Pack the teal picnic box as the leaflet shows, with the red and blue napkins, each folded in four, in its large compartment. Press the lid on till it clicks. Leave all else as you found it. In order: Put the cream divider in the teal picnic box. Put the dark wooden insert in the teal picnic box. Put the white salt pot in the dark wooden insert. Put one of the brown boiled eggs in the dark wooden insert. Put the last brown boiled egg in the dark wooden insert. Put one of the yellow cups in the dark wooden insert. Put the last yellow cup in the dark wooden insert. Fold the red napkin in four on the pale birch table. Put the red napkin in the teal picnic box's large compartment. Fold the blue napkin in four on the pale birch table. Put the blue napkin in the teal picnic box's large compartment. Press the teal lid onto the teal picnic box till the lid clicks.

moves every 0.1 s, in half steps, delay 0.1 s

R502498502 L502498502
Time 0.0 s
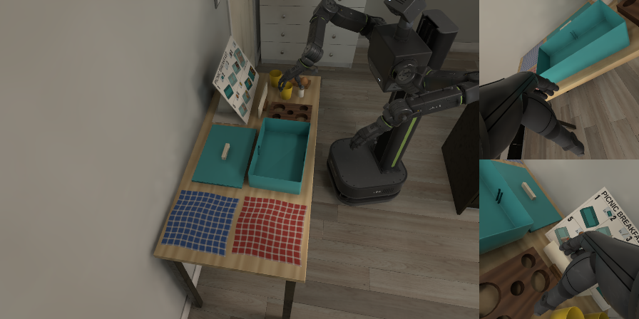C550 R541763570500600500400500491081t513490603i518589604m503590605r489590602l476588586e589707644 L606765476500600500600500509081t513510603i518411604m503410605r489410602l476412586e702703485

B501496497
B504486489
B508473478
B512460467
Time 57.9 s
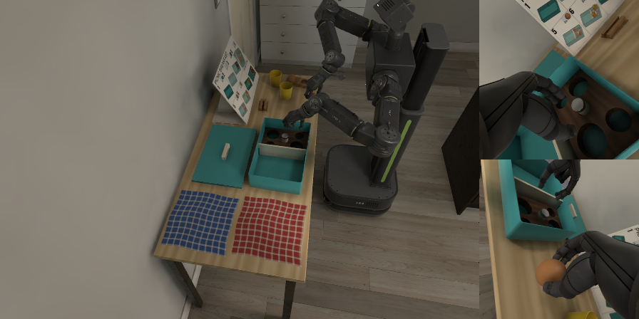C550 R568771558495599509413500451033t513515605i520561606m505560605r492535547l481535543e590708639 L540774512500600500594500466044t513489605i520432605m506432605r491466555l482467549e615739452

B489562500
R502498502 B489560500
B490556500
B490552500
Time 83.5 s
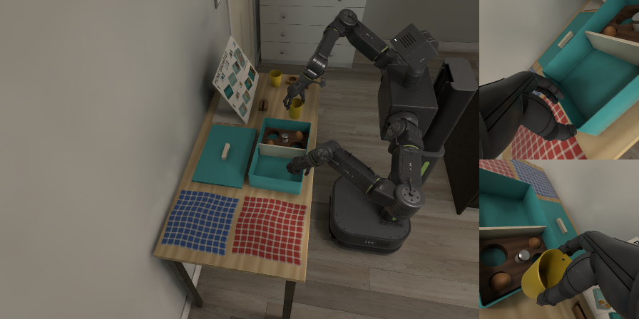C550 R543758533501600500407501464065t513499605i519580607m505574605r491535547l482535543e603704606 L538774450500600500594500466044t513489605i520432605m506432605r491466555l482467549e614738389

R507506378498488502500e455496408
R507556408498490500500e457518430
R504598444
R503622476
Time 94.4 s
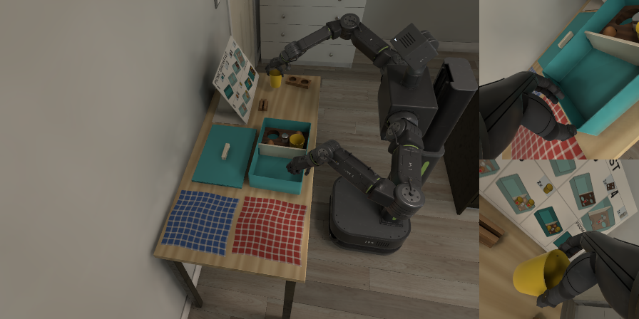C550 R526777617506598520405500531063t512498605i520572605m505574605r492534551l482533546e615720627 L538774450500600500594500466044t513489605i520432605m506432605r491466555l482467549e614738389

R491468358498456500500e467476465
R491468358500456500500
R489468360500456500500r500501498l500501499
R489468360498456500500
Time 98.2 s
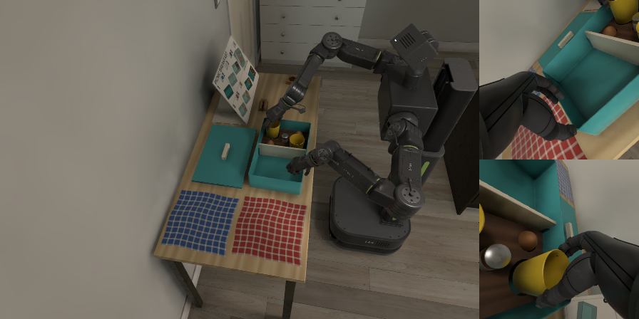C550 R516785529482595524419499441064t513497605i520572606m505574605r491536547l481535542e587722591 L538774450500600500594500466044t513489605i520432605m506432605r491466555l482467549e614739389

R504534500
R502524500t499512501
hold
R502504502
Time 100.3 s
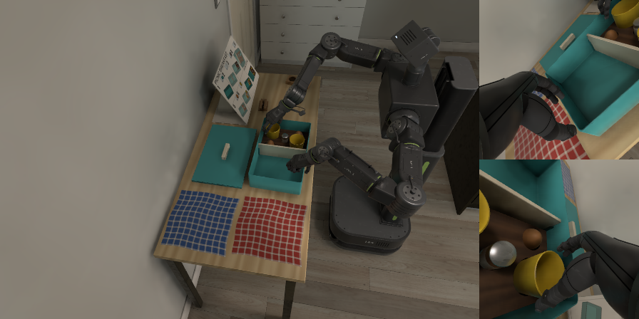C550 R517786530482595524419499441079t512493604i520585606m505584605r491534554l482533549e586722590 L538769450500600500594500466044t513489605i520432605m506432605r491466555l482467549e614735389

R502436500e500444498 L502438502e496452502
R502440500r500499501e500444498 L502438502e496450502
R502442502e498444498 L502442502e496448500
R502442502e500444498 L502440502e498446500
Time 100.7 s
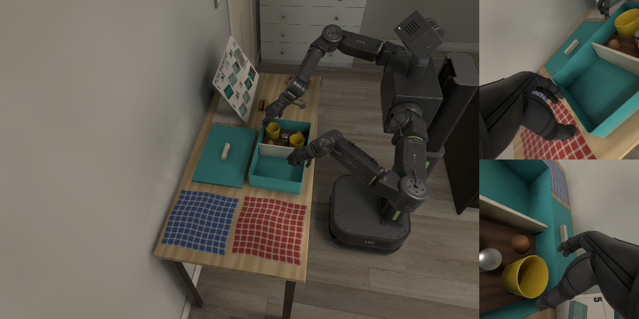C550 R517776529482595524419499441078t512494604i520585606m505584605r491534555l482533550e587712591 L538759450500600500594500466044t513489605i520432605m506432605r491466555l482467549e613727389

R502442502e498444498 L504442502e498444500
R502440502e500444498 L504438500e498446500
R504444502e500446498 L504442500e498448500
R504444502e500448498 L502444500e498450500
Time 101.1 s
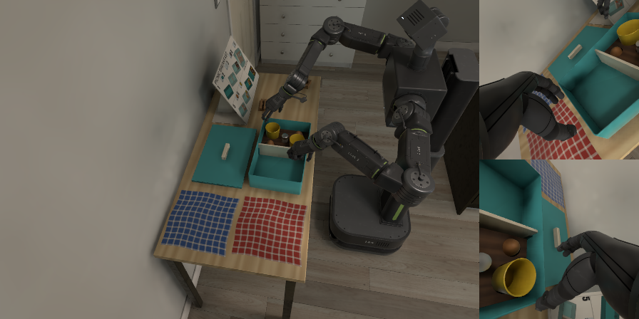C550 R516767529482595524419499441078t512494604i520585606m505584605r491534556l482533550e587703591 L538750450500600500594500466044t513489605i520432605m506432605r491466555l482467549e613718389

R504446502e498448498 L502446502e496450500
R502442502e498446498 L502444502e496448500
R502442502e498446498 L502444502e496448500
R502446502e498448498 L504446502e498446500
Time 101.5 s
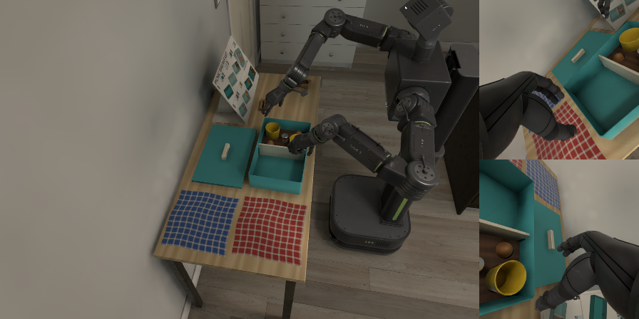C550 R517758529482595524419499441078t512494604i520585606m505584605r491534556l482533550e587694591 L538741450500600500594500466044t513489605i520432605m506432605r491466555l482467549e613709389

R502454502e498452496 L504454502e500446500
R502468502e496464496 L504466502e500456500
hold
hold
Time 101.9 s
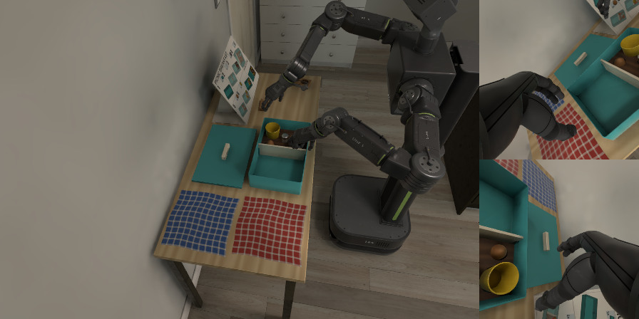C550 R516751530482595524419499441078t512494604i520585606m505584605r491534556l482533550e587686590 L538735450500600500594500466044t513489605i520432605m506432605r491466555l482467549e614700389

hold
hold
hold
R504496502 B500503499
B500509497
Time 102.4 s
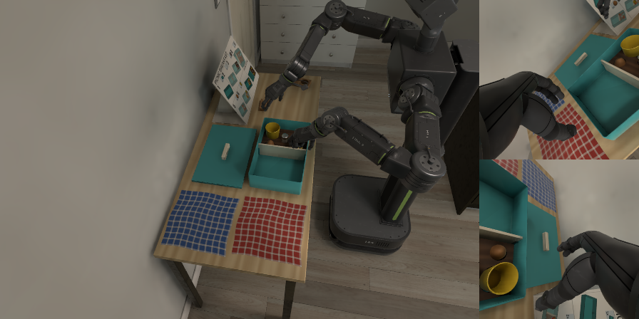C550 R516751529482595524419499441078t512494604i520585606m505584605r491534556l482533550e586685590 L538734450500600500594500466044t513489605i520432605m506432605r491466555l482467549e614698389

B499516495
B499523493
B499530490
R502498496 B499536488
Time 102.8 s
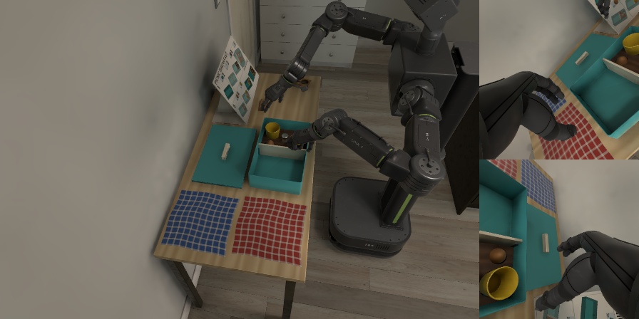C550 R516751526482595524418499442078t512494604i520585606m505584605r491534556l482533550e587685585 L537734446500600500593500464044t513489605i520432605m506432605r491466555l482467549e611698384

B498542486
B498548484
B498552482
B499556481
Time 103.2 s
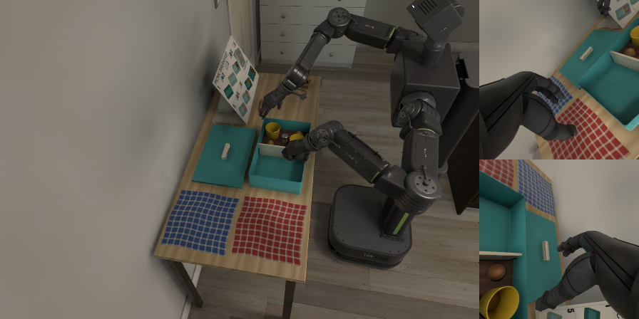C550 R513751515483595524416499446078t512494604i520585606m505584605r491534556l482533550e587685571 L531734434500600500592500461044t513489605i520432605m506432605r491466555l482467549e603698369

B498559481
B498561480
B498562479
B498563479
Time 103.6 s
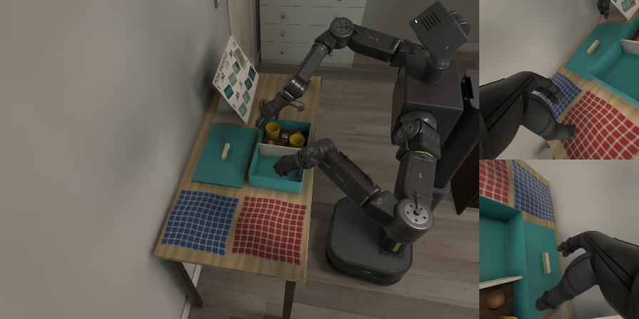C550 R509751498484595525413499451078t512494604i520585606m505584605r491534556l482533550e585685551 L522734417500600500589500455044t513489605i520432605m506432605r491466555l482467549e590698348

B498563479
B499561480
B499559481
B498556481
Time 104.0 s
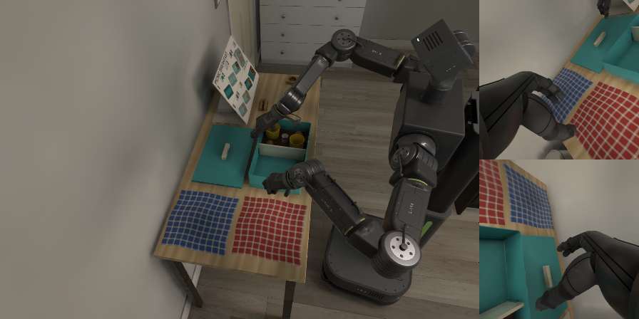C550 R504751481486595526410499456078t512494604i520585606m505584605r491534556l482533550e583685530 L511734399500600500586500450044t513489605i520432605m506432605r491466555l482467549e575698327

B498552482
B498547484
B499542486
B499537488
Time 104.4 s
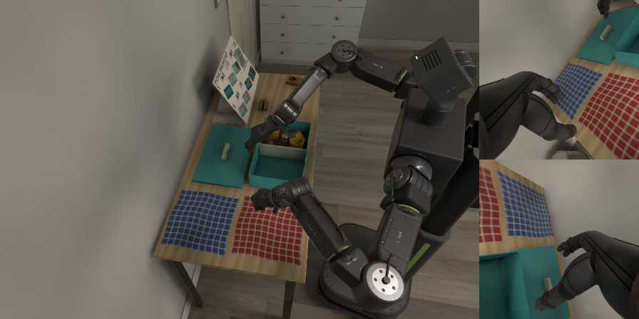C550 R498751468487595527408499461078t512494604i520585606m505584605r491534556l482533550e580685512 L501734385500600500584500445044t513489605i520432605m506432605r491466555l482467549e561699309

B499531490
B499524492
B499516495
B499509497
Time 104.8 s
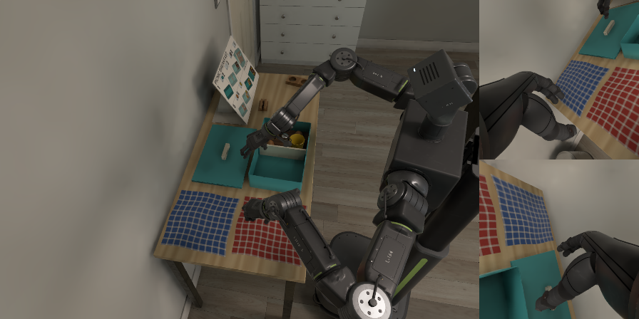C550 R494751460488595528407499464078t512494604i520585606m505584605r491534556l482533550e578685501 L495734377500600500582500443044t513489605i520432605m506432605r491466555l482467549e552699299

hold
hold
hold
hold
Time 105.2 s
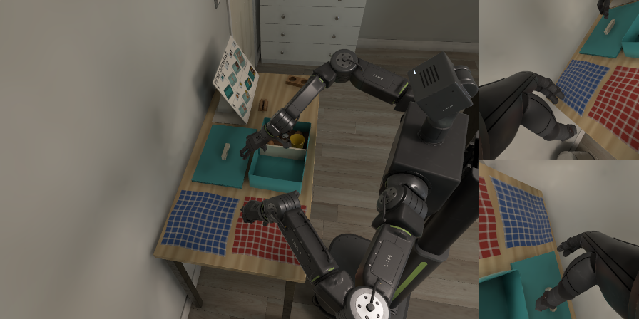C550 R494751459488595527407499464078t512494604i520585606m505584605r491534556l482533550e578685499 L494734376500600500582500442044t513489605i520432605m506432605r491466555l482467549e551699298

hold
hold
hold
hold
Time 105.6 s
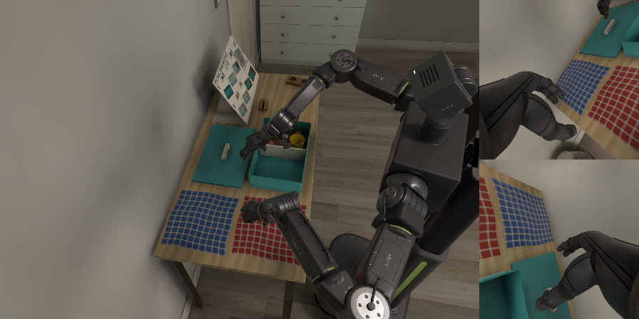C550 R494751458488595528407499464078t512494604i520585606m505584605r491534556l482533550e577685499 L494734376500600500582500442044t513489605i520432605m506432605r491466555l482467549e551698298

hold
Lt499502500i500497500m500499500
Lt499508501i499491501m499494501r500503508l501501503
Lt500516500i498484500m499487501r499495529l501501520
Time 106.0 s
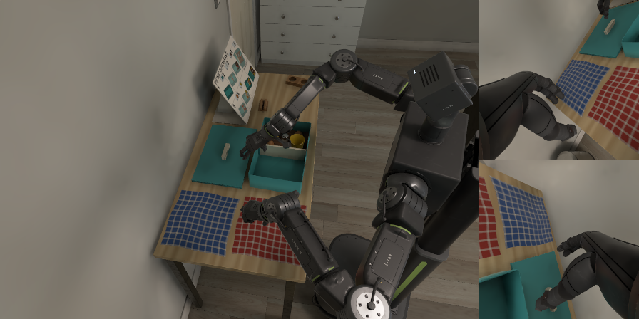C550 R494751459488595528407499464078t512494604i520585606m505584605r491534556l482533550e577685499 L494734376500600500582500442045t513489605i520432605m506432605r491466555l482467549e551698298

Lt500518499i498484499m498482500r497468545l498483538
Lt500514498m499485499r497445536l493453535
Li499494498r499450516l493449517
Lr501477501l495463497
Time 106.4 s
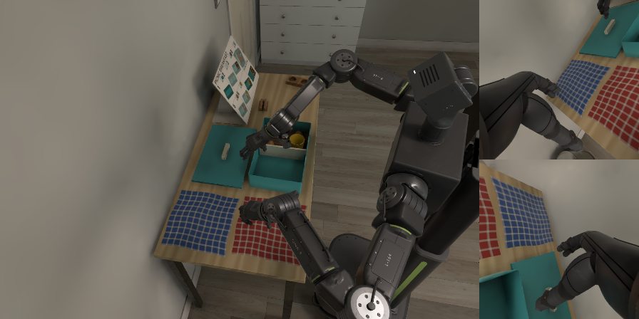C550 R494751458488595528407499464078t512494604i520585606m505584605r491534556l482533550e577685499 L494734376500600500582500442081t512508604i518413605m504414606r488439602l480450589e551698298

Lr501490498l501488495
Ll501494496
Ri499501500 Ll500495497
Rt500498500i499502500m499502500r500497508l500500502
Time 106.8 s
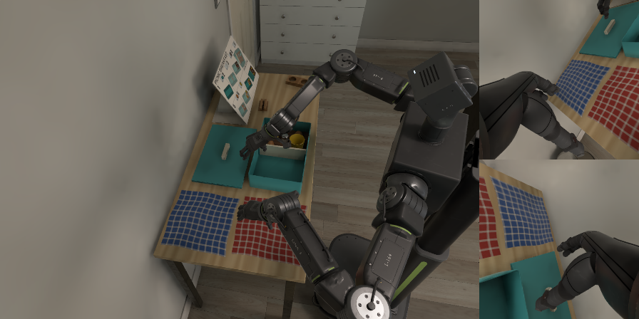C550 R494751458488595528407499464078t512494604i520585606m505584605r491534556l482533550e577685499 L494734376500600500582500442081t512511603i517414605m504411606r489411602l477417588e551698298

Rt500497499i498503499m499503500r499508532l501500519
Rt500496499i498503499m498504500r498533545l498517538
Rm499504500r498555535l493546535
Rr499548514l493550517
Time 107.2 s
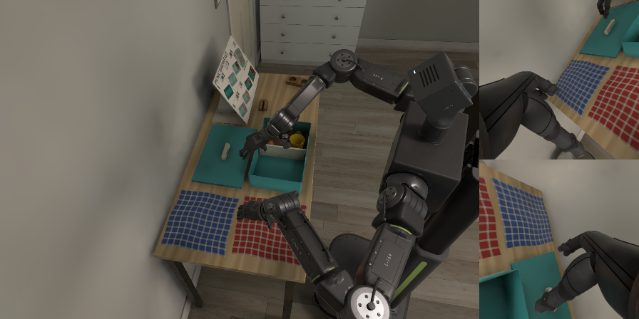C550 R494751458488595528407499464081t512491604i518587605m504587605r491540588l483533571e577685499 L494734376500600500582500442081t512511603i517414605m504411606r489410602l477415587e551698298

Rm500501500r500523501l497537498
Rr500510498
hold
R504500498498502500500l500503498
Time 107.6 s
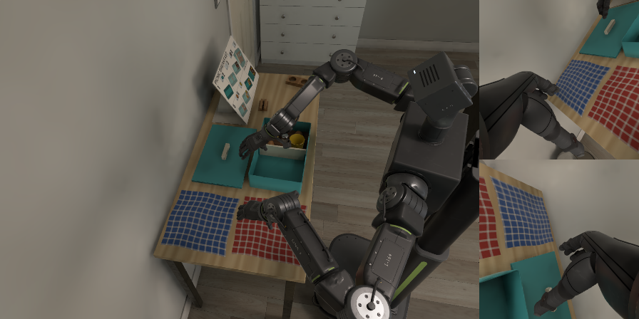C550 R494751458488595528407499464081t512489603i518589604m504590605r489586603l476585587e577685499 L494734376500600500582500442081t512511603i517414605m504411606r489410602l477415587e551698298

R506504488490504498500
R511508474476510495500e496506496
R514512455460518492500e496508496
R520516437443528486500e494510494
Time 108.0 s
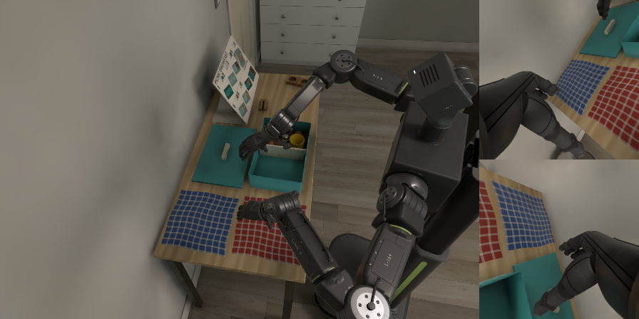C550 R494751457490597523406498466081t512489603i518589604m504590605r489590602l476588586e577685499 L494734376500600500582500442081t512511603i517414605m504411606r489410602l477415587e551698298

R523516419427538481500e494512494
R526512405411548473500e492514492
R528506391397558466500e492518492
R526494383384570456500e490522490
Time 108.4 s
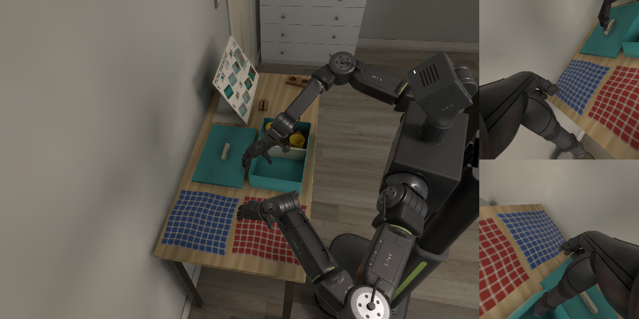C550 R498754444501599488401499485081t512489603i518589604m504590605r489590602l476588585e576687498 L494734376500600500582500442081t512511603i517414605m504411606r489410602l477415587e551698298

R522480381374580445500e490524490
R514466385365590433500e490526490
R502456396357598419500e490532490
R489450412350604408500e488538488
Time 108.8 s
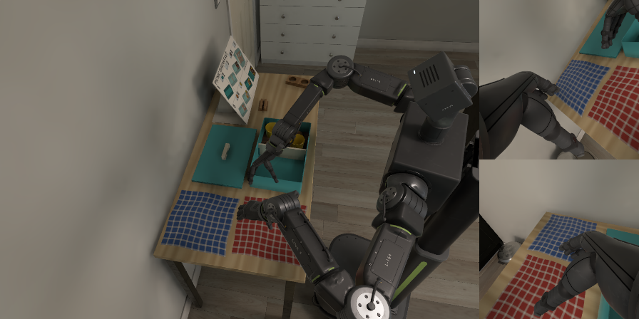C550 R501752423507568427406529519081t512489603i518589604m504590605r489590602l476588585e575690496 L494734376500600500582500442081t512511603i517414605m504411606r489410602l477415587e551698298

R475450433344608396500
R464456459342612386500
R455470486337614378500
R452490508335614372500e489540486
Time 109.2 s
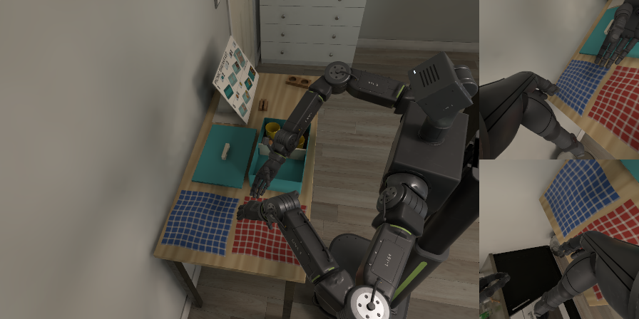C550 R497741409471496405452587511081t512489603i518589604m504590605r489590602l476588585e573695495 L494734376500600500582500442081t512511603i517414605m504411606r489410602l477415587e551698298

R457516528333614370500e489540484
R466542541333614370500e491534484
R478566549335614374500e491532482
R494584550337616380500e489534478
